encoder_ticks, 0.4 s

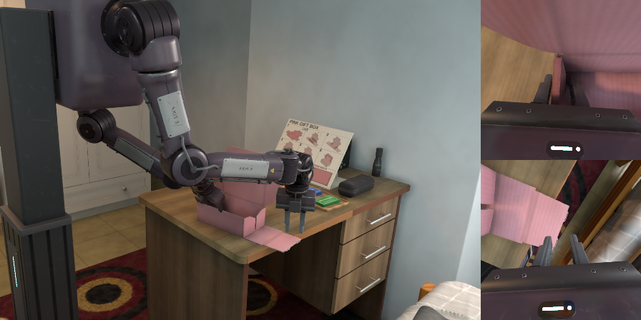R joints 11 3 13 74 -23 -78 -26, 515 -285 66, 11 5 -99, 59 -81 2, 30. L joints 13 3 -61 62 46 -52 26, 490 54 24, 58 25 -77, 16 -97 -19, 29. Torso joints 850. Base. Camera -387 -986 610, 66 69 -29, 73 -68 4
2168,2079,2196,2888,1783,1159,1751,30,2197,2077,1350,2751,2573,1454,2347,29,850,0,0,2048

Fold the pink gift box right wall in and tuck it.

2186,2084,2207,2820,1893,1227,1826,30,2204,2058,1335,2695,2583,1487,2370,29,849,0,0,2048
